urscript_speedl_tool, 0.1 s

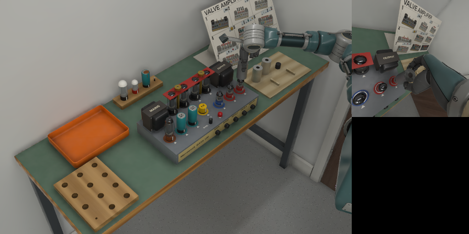R 260 983 1283, 0 100 -1, 13 1 99, 33, tips 15 21 124, 24 70 125, 6 69 125, -10 43 56, -22 41 51. Base. Camera 1175, 0 70 71, 100 0 0

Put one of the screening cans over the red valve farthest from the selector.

speedl(in_tool([-0.001, -0.002, 0.005, -0.03, 0.05, 0.00]), a=5)
rq_move(205)
set_thumb([0.000, 0.000, 0.000])
set_index([0.000, 0.000, 0.000])
set_middle([0.000, 0.000, 0.000])
set_ring([0.000, 0.000, 0.000])
set_little([-0.004, 0.009, -0.009])
set_base([0.000, 0.000, 0.00])
